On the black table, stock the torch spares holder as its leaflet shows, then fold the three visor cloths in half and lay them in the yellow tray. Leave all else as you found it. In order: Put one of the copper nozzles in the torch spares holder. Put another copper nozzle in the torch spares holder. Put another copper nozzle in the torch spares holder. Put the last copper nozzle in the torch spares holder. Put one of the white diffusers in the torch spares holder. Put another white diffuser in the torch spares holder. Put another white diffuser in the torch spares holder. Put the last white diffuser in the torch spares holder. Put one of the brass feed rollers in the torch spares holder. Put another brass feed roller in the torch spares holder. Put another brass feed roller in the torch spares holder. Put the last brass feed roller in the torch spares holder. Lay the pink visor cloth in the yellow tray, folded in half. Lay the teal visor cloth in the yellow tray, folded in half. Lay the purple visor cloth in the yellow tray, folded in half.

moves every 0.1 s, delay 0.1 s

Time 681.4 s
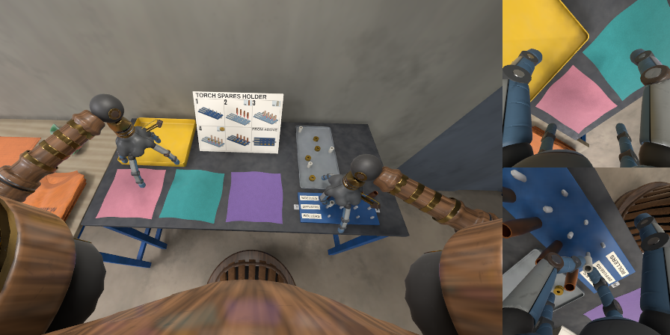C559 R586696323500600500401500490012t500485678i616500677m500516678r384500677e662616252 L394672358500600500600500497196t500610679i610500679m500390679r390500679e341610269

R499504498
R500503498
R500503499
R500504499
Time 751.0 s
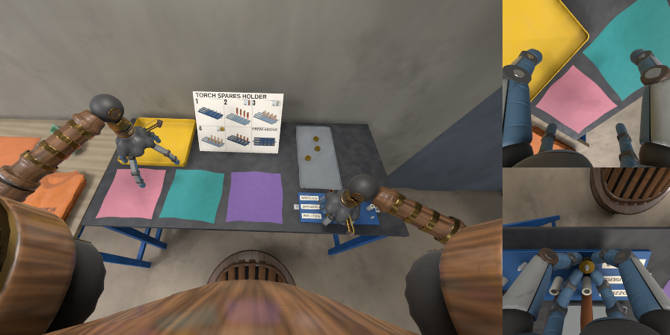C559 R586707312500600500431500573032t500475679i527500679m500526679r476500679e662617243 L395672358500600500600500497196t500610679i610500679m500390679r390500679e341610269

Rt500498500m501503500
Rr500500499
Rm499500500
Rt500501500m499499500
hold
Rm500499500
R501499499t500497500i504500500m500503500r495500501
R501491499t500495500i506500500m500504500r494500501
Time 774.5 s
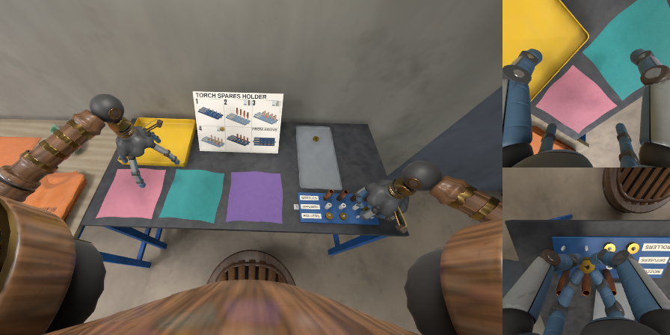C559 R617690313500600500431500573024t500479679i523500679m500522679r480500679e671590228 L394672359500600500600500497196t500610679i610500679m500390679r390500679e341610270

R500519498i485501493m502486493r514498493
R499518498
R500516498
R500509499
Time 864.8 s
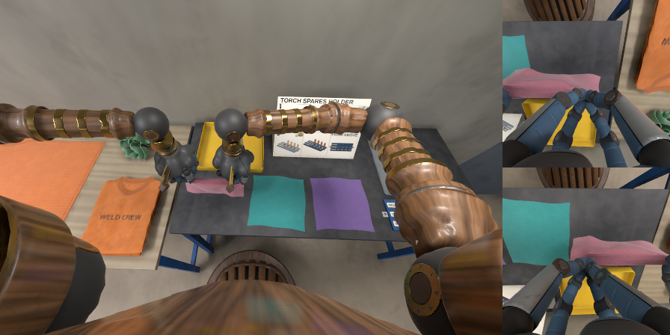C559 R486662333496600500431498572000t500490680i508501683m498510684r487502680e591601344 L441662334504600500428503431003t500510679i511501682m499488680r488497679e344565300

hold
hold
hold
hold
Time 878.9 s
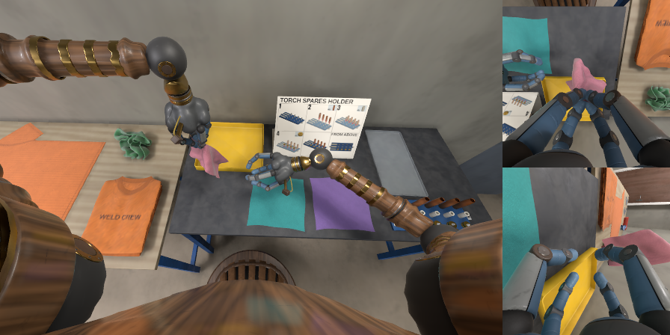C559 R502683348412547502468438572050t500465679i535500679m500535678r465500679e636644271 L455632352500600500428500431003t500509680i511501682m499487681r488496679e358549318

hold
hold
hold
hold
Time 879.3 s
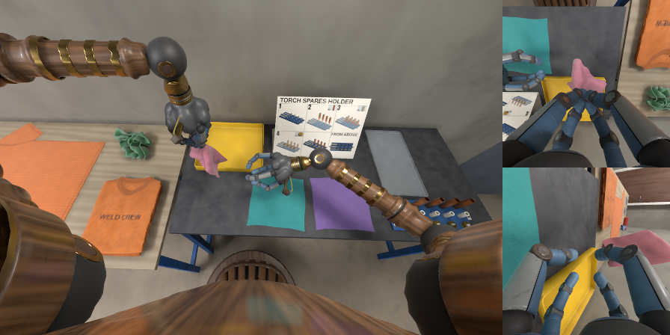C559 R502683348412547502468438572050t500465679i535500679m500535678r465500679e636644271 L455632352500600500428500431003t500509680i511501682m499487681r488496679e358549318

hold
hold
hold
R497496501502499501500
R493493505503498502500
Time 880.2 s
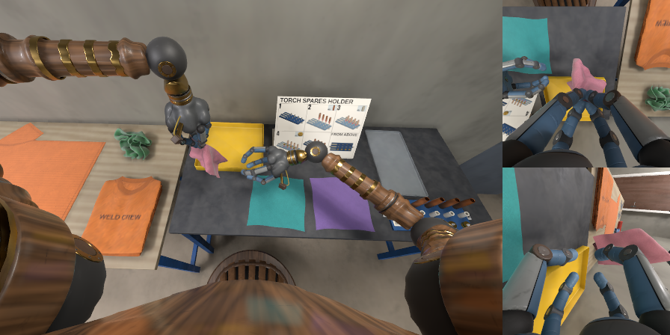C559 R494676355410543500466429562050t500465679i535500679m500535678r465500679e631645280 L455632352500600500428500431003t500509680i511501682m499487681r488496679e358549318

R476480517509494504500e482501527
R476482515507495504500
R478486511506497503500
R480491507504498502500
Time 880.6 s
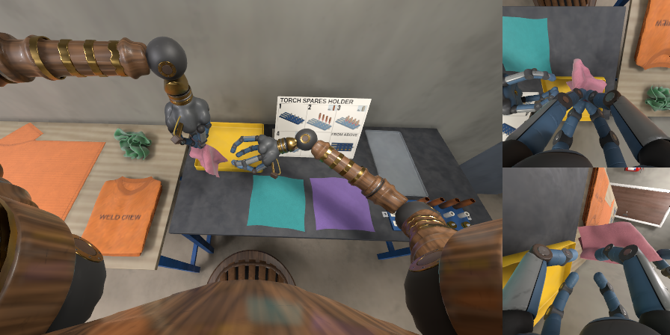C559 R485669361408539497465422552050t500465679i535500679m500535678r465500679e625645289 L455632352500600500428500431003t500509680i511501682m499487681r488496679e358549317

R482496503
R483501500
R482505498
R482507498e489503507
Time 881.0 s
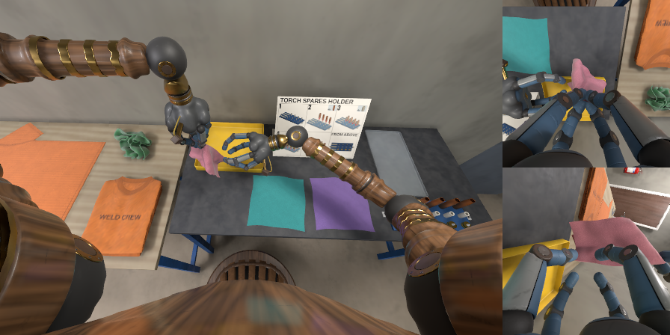C559 R477669363408538496465421550050t500465679i535500679m500535678r465500679e619646294 L455632352500600500428500431003t500509680i511501682m499487681r488496679e358549317

R484507498e490502507
R487507499e491503505
R490505498e492503504
R493503498e494502503
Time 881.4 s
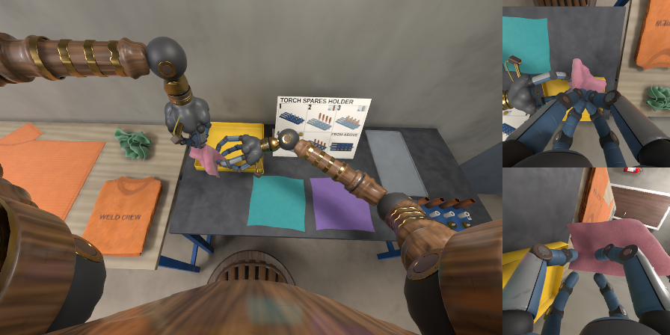C559 R470672362408538496465421550050t500465679i535500679m500535678r465500679e615647297 L455632352500600500428500431003t500509680i511501682m499487681r488496679e358549317

Re497501501
hold
hold
hold
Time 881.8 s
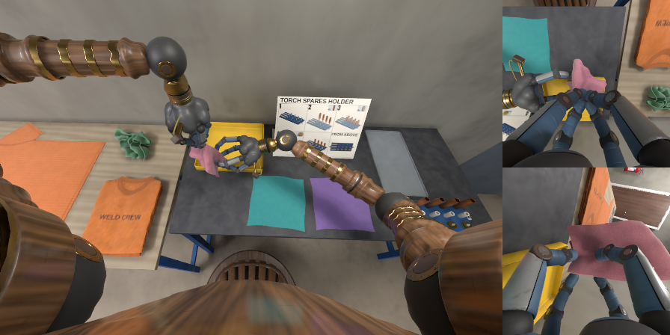C559 R468673362408538497465421550050t500465679i535500679m500535678r465500679e614648297 L455632352500600500428500431003t500509680i511501682m499487681r488496679e358549317

Rt500503500i498500500m500498500r502500500
R501499498t500505500i495500500m500496500r505500500
R502499498t500505500
R502499498t500505500i495500500m500496500r505500500
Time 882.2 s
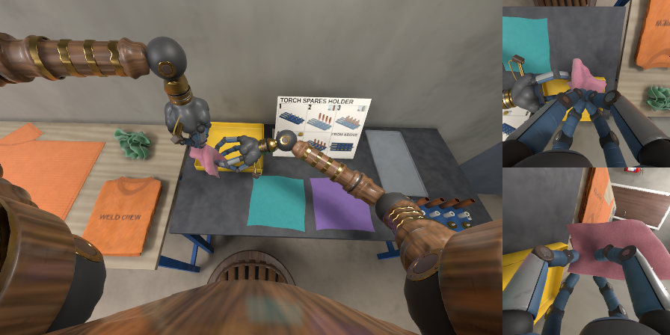C559 R469673362408538497465421550043t500470679i531500679m500532679r469500679e614648297 L455632352500600500428500431003t500509680i511501682m499487681r488496679e358549317

R502499497t500505500i495500500m500496500r505500500
Rt500505500i495500500m500496500r505500500
Rt500505500i495500500m500496500r505500500
Rt500505500i495500500m500496500r505500500
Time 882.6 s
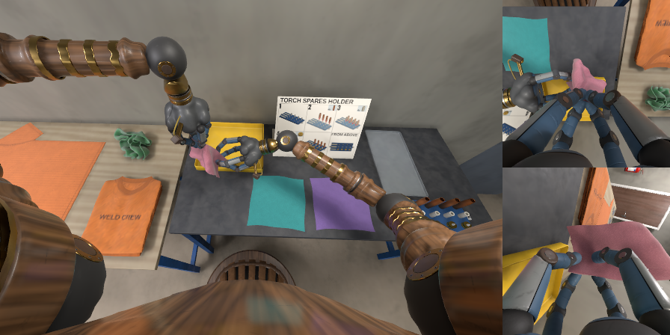C559 R469673362408538497465421550033t500475679i527500679m500528679r474500679e614648297 L455632352500600500428500431003t500509680i511501682m499487681r488496679e358549317

Rt500505500i495500500m500496500r505500500
Rt500505500i495500500m500495500r505500500
Rt500505500i495500500m500495500r506500500
Rt500505500i494500500m500495500r506500500
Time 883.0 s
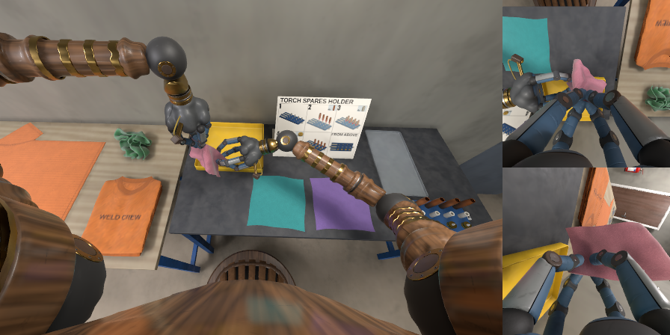C559 R469673362408538497465421550022t500481679i521500679m500523679r479500679e614648297 L455632352500600500428500431003t500509680i511501682m499487681r488496679e358549317

Rt500505500i494500500m500495500r506500500
Rt500505500i494500500m500495500r506500500
Rt500505500i494500500m500495500r506500500
Rt500506499i494500499m500495499r507500499
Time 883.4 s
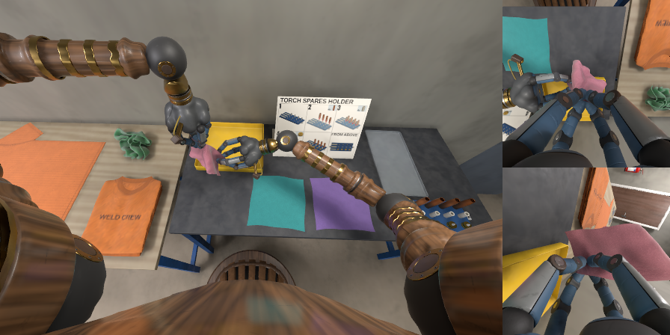C559 R469673362408538497465421550011t500487680i515500680m500518679r485500680e614648297 L455632352500600500428500431003t500509680i511501682m499487681r488496679e358549317

Rt500507499i493500499m500494500r508499499
Rt500507499i493500499m500495500r508499499
Rt500508499i491500500m501494499r504498497
Rt500504497i490500499m501497498
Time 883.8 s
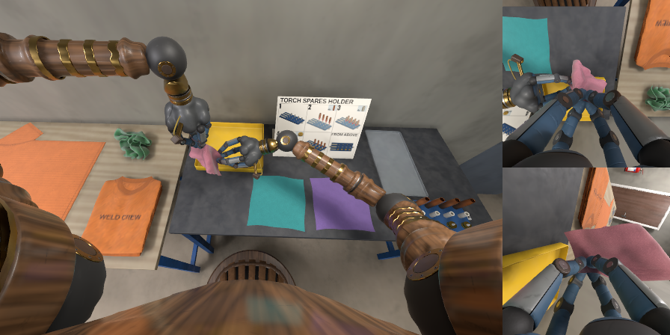C559 R469673362408538497465421550006t500489682i512500681m499515681r487503683e614648297 L455632352500600500428500431003t500509680i511501682m499487681r488496679e358549317

Rt500511494i485500494m501488494r517497494
Rt500522486i471500479m501473483r534497484
Rt500532479i459500465m502460471r547497470
Rt500535475i455500459m502457466r551496461
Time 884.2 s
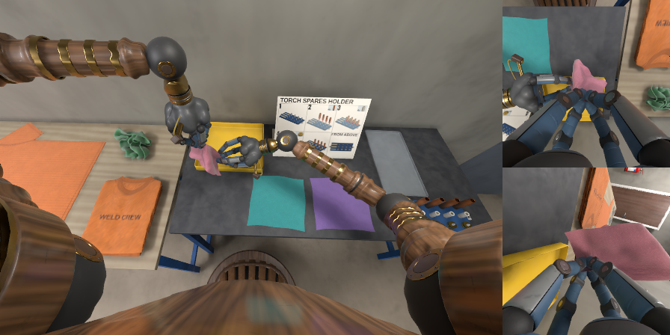C559 R469673362408538497465421550003t500490681i510499682m499513680r489504683e614648297 L455632352500600500428500431003t500509680i511501682m499487681r488496679e358549317

Ri455501461
hold
hold
hold
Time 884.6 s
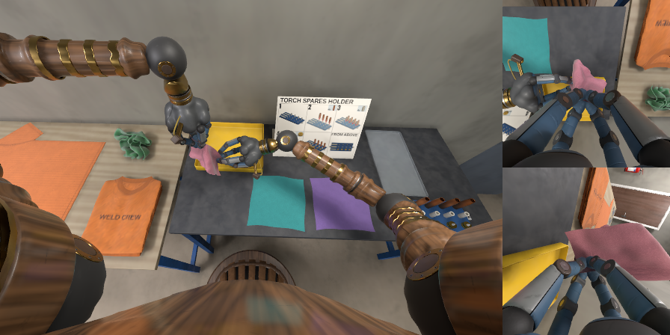C559 R469673362408538497465421550002t500491681i510499682m500512679r490504683e614648297 L455632352500600500428500431003t500509680i511501682m499487681r488496679e358549317

hold
hold
hold
hold
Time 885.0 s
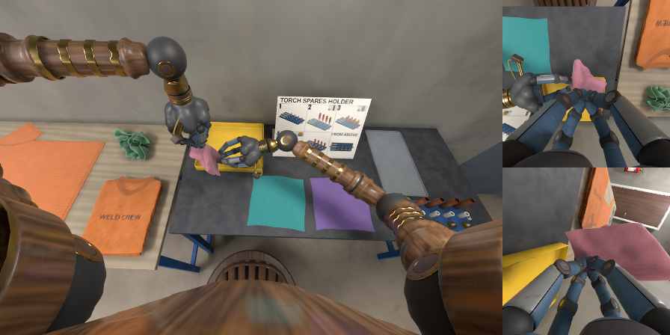C559 R469673362408538497465421550002t500491681i510499682m500512679r490504683e614648297 L455632352500600500428500431003t500509680i511501682m499487681r488496679e358549317

hold
R502499499
R504498499500501497500 L499500500
R505497499500502495500 L497501501
R507496500500502493500 L496501502
R508495501499502491500 L496502503
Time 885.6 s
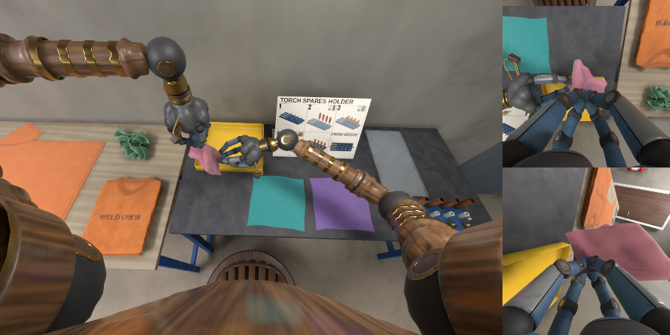C559 R470672362409542498463422551002t500491681i510499682m500512679r490504683e616646298 L454633352500600500428500431003t500509680i511501682m499487681r488496679e357549317

R509494502498502489500e510475522 L496503504
R510494503498502489500e509473524 L496503506
R511493505499503488500 L496504508
R512493505499503487500 L496505508
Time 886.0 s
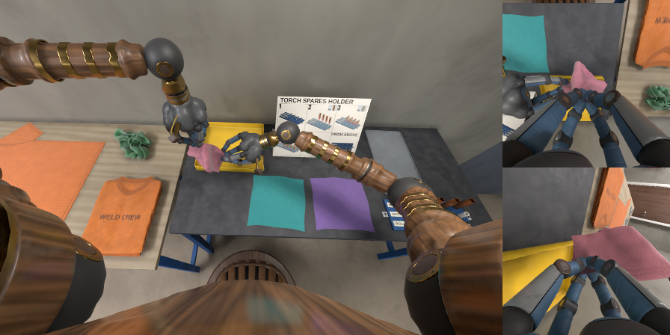C559 R474671363417555500453430554002t500491681i510499682m500512679r490504683e621636306 L452634355500600500427500431003t500509680i511501682m499487681r488496679e357550316

R512491505498503486500 L496506509
R512491506498503486500 L496506510
R511490507499503486500 L496507511
R510490507499503485500 L497508512501500500500
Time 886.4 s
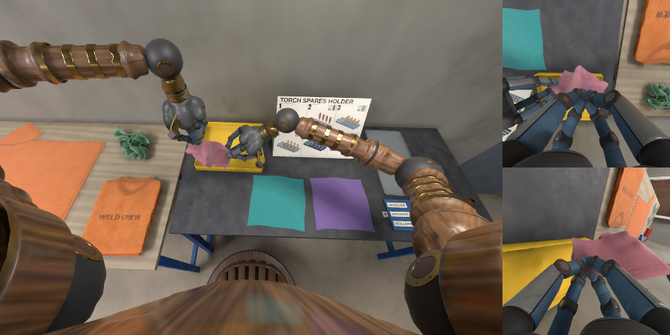C559 R480668366430571502443442558002t500491681i510499682m500512679r490504683e622623316 L450637359500600499427500431003t500509680i511501682m499487681r488496679e356553316

R510490508498504485500 L498509512
R510489508498504485500e488464528 L498509512e505504506
R510489508499503485500 L499510513502500500500
R509489508500503485500 L500510514503500500500
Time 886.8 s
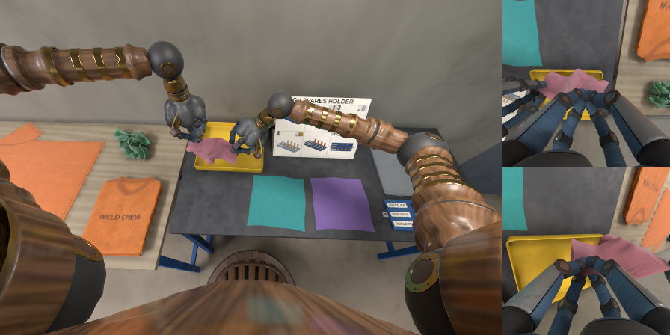C559 R485664370449586504434459563002t500491681i510499682m500512679r490504683e617605330 L449642366500600500427500431003t500509680i511501682m499487681r488496679e357556318

R507489509501504485500 L500510514503500500500t500483489i471499482m501526483r523504485
R506489509502504485500t500534476 L500510514504500500500t500484490i472499483m501524484r522504486
R505490511502503486500 L501511516504500500500t500485491i473499484m501524485r521504487
R505491514502504487500 L502511518504500500500t500482489i469499480m501528482r525504484
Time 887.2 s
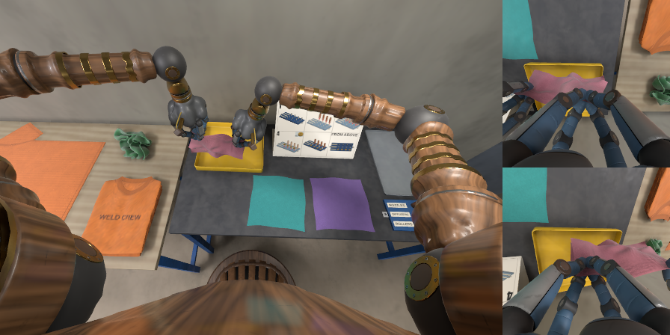C559 R489660375470595507430473566002t500491681i510499682m500512679r490504683e609593339 L448647373500600504427503431003t500509679i511501682m499487680r488496679e359560320

R505493517502504487500e474473518 L503511522505500500500t500483490i471499482m501526484r523504486e508507509
R505494521503504488500 L504511525506500500500t500480488i467499478m501530480r527504482e511507511
R504494524504504489500 L504511528506500500500t500478485i463499474m501533476r531504478e509509510
R504496526505503490500 L505511529506500500500t500475483i459499471m501537473r534504475e512511512
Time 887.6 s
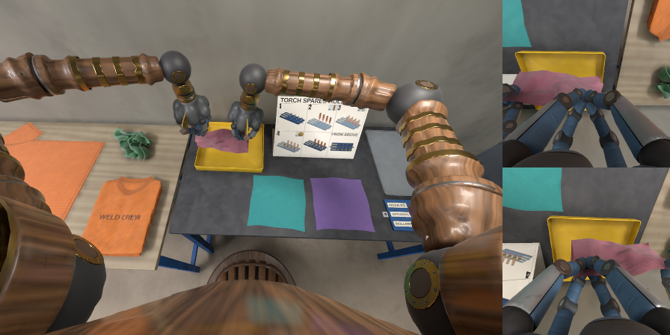C559 R491658383486598511430482569002t500491681i510499682m500512679r490504683e601584345 L449652382500600510427507432002t500509680i510501682m499488681r488496679e361562322

R503499527505503492500 L504511529506500500500t500473481i456499466m501540469r537504471e511510511
R504500527505503494500e486498505 L505510529506500500500t500470478i453499461m501543464r540504467e511511510
R504501527506501496500e486497504 L505507529507500500500e510510511
R504504526506500498500e490499503 L505505527507500500500i453499462m501543465e511509507
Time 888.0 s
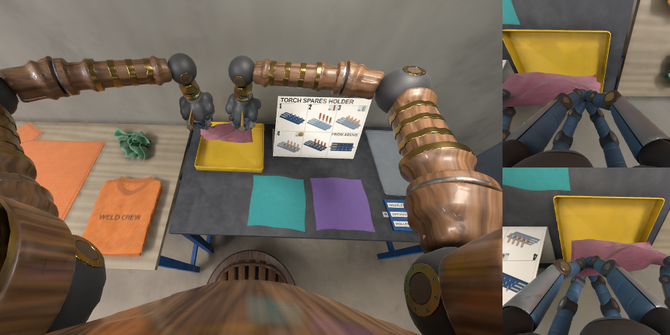C559 R493657395499598518431486571001t500491681i510499682m500512679r490504683e592579348 L451657396500598517427512432002t500509679i510501682m499488680r489496679e366565326

R504504523507500500500e495500501 L504504523507500500500e507507508
R503505520507500500500e499501500 L503504520507500499500e507508505
R503504518507500500500e495504501 L503504518507500499500
R502504516506500500500e497505500 L503504516506500500500
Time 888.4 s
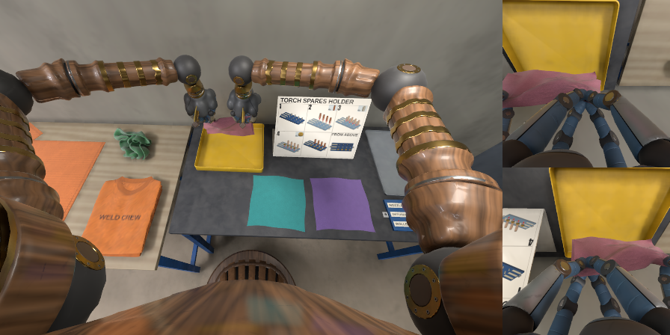C559 R494659406501596527431481570001t500491681i510499682m500512679r490504683e590578349 L452660407501596526427519434001t500509679i510501682m499488680r489496679e368568329

R503505516506500500500e497505500 L502505516506500500500
R503506517506500500500e497504500 L503505517506500500500t500473480i456499465m501540468r537504471
R503506516506500500500 L503506516506500500500t500477484i462499472m501535475r532504477
R503506516505500500500 L502506516505500500500t500474482i458499468m501538471r535504473
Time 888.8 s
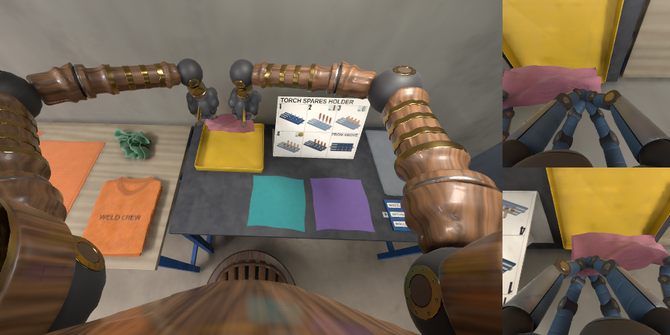C559 R495662416501594535431475568001t500491681i510499682m500512679r490504683e588580349 L453663417501594535427525436001t500509679i510501682m499488680r489496679e371572331

R502505515505500500500 L502505515505500500500t500472480i455499464m501541467r538503470
R502505513505500501500 L502504514505500500500i456499465m501540468r537503471
R502505512504500501500 L503504512504500500500i455499464m501541467r538503470
R502504511504500500500 L502504510504500500500t500476484i461499472m501535475r532503477
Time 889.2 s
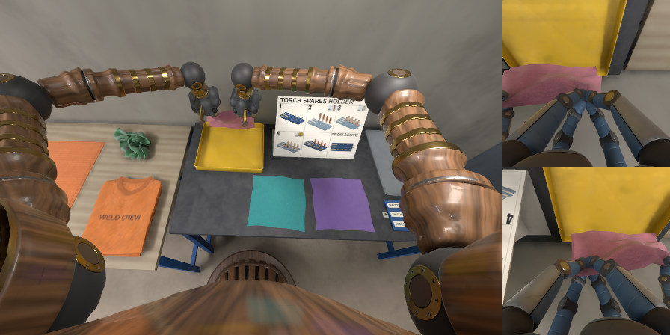C559 R495665423501591541431471566001t500491681i510499682m500512679r490504683e587582349 L453665424501591541427529438001t500509679i510501682m499488680r489497679e373575332

R502503509 L501504509t500482489i469499480m501527482r524503484
R501503507503500500500 L501503507503499500500t500485491i474499484m501523486r520503488
R501502504 L502501505e506502504
R502501502 L502500502
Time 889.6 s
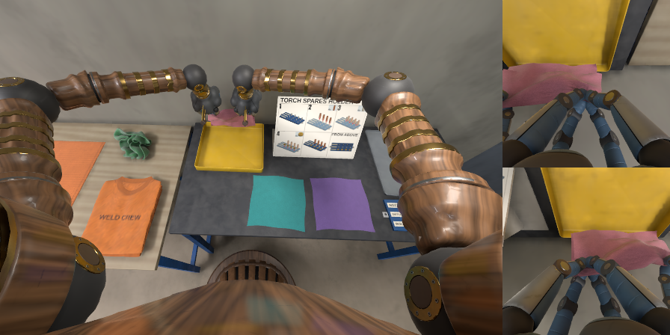C559 R495667427501590544431469565001t500491681i510499682m500512679r490504683e586583349 L453667428501590544428531438002t500509680i510501682m499488680r488497679e374577333

L501499500
R501499499
hold
hold
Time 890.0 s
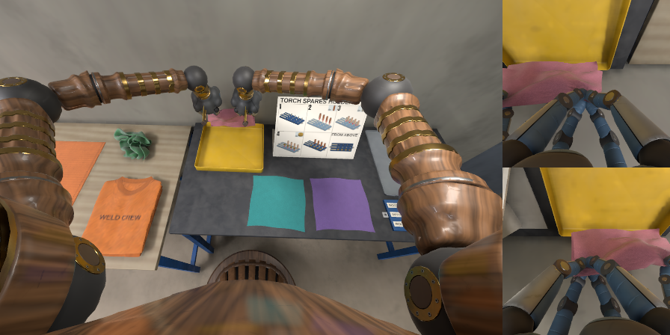C559 R495667428501589545431468565001t500491681i510499682m500512679r490504683e586584349 L453668429501589545428532438002t500510680i511501682m499488680r488497679e375577333

hold
hold
hold
R502499499 L502498498
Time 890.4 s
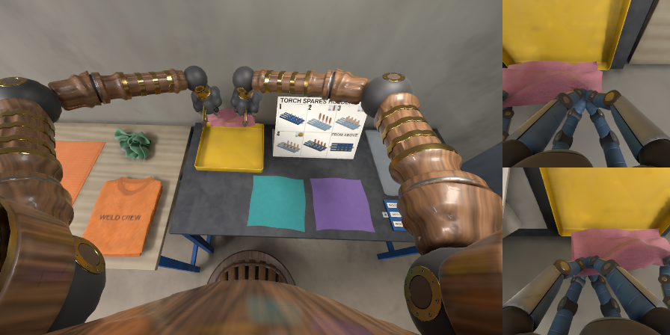C559 R495667428501589545431468565001t500491681i510499682m500512679r490504683e586584349 L453668429501589545428532438002t500510680i511501682m499488680r488497679e375577333

hold
L502499499
hold
L501499499
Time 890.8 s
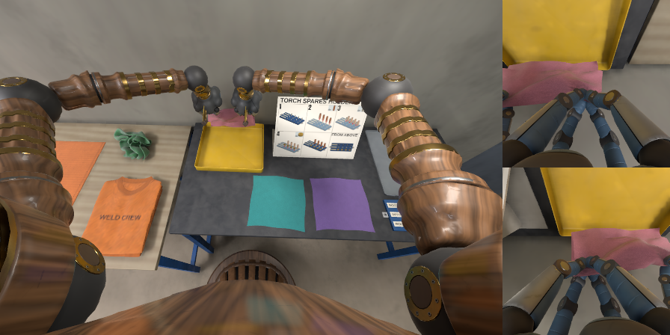C559 R496667428501589545431468565001t500491681i510499682m500512679r490504683e586584349 L454668429501589545428532438002t500510680i511501682m499488680r488497679e375577333

hold
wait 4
R501502501501500500500 L501502501501500500500
R501506504502500500500e494503501 L501506505
R501511508502500500500e492505501 L501511508502501500500
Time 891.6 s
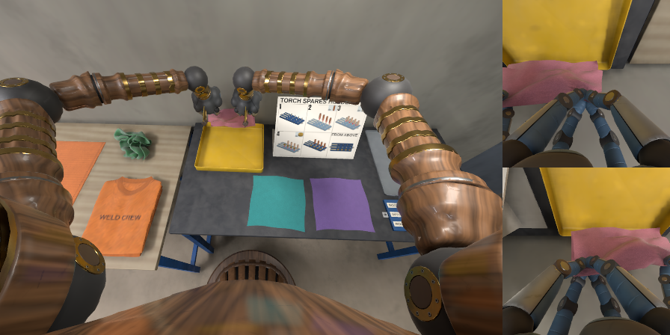C559 R496668429501589546431468565001t500491681i510499682m500512679r490504683e586584349 L453669430501589546428532439002t500510680i511501682m499488680r488497679e375578333

R502514510502500500500 L502515510
R502517508502500500500 L501517508502500499500t500483490i471499482m501525484r523503486
R501518505 L501517505
R501517499 L501517498502500500500t500480487i467499478m501529480r527503482e506511502
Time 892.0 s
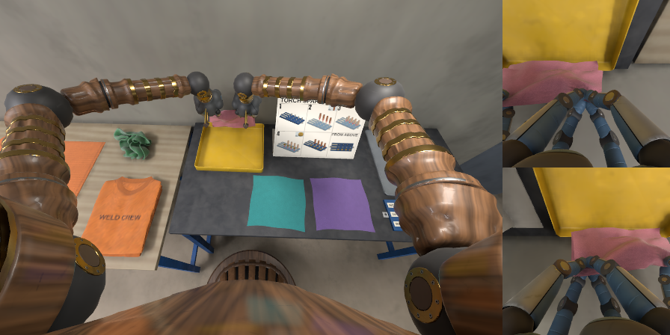C559 R496676433502588548431466564001t500491681i510499682m500512679r490504683e583588348 L454676434502588547428534440002t500510680i511501682m499488680r488497679e377584334

R501516492 L501516492t500484490i473499483m501523485r521503487
R501516487 L500516488
R501516485e499511498 L501517485
R500517484e499509498 L501516484
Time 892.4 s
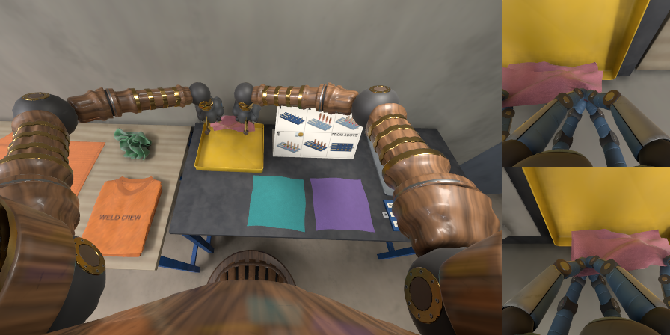C559 R496684429501588548431466564001t500491681i510499682m500512679r490504683e583593347 L454684430502587548428535440002t500510680i511501682m499488680r488497679e377588332

R500516485 L500514485
R501514485 L500514484499500500500
R501513484499500500500 L501514483498500500500
R501513483 L501512484
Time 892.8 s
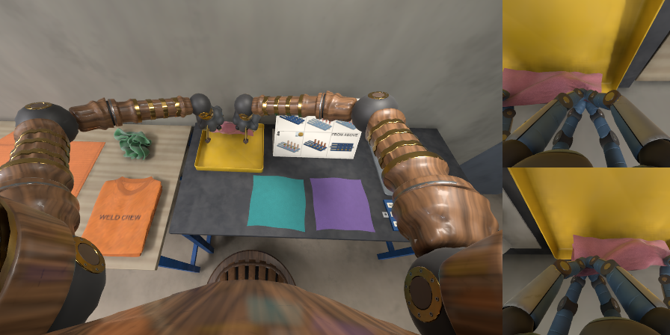C559 R496690424501588548431466564001t500491681i510499682m500512679r490504683e584596346 L454690424502588548428534440002t500510680i511501682m499488680r488497679e375592330

R501512483498500500500 L500512484498500500500
R500511484 L500511484e501505499
R500510485499500500500 L500510484499500501500
R500510484e500505498 L500510484499500501500
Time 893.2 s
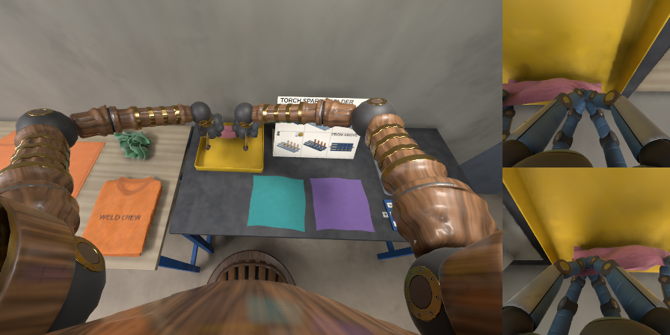C559 R495696416501589546431468564001t500491681i510499682m500512679r490504683e586600345 L453697417502589546428532439002t500510680i511501682m499488680r488497679e373595328

R501510484499500501500e500505499 L501510484498500500500
R501509484498500500500 L500509484
R501509484 L500509484
R500509484499500500500 L500509484499500500500
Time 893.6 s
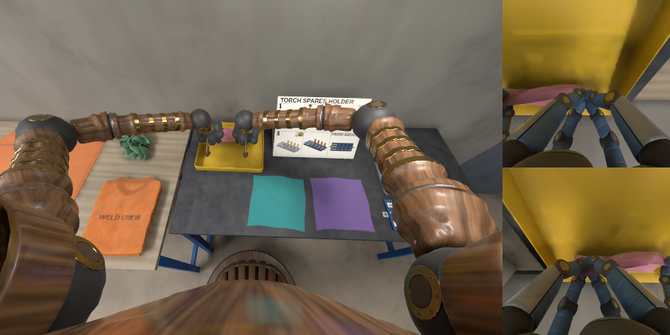C559 R495700410501590544431469565001t500491681i510499682m500512679r490504683e586601344 L453700411502590544428531439002t500510680i511501682m499488680r488497679e372597326

R500509484 L501509484498500500500
R501508486499500500500 L500507486
R501506488 L500506488e501502500
R501503492499500500500 L500504491
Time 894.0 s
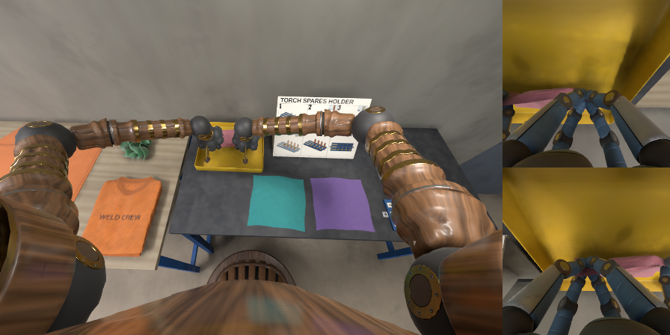C559 R495705404501590543431470565001t500491681i510499682m500512679r490504683e588605343 L453705405502590543428530438002t500510680i511501682m499488680r488497679e370600323

R501502495 L501502494
R501501497
hold
hold
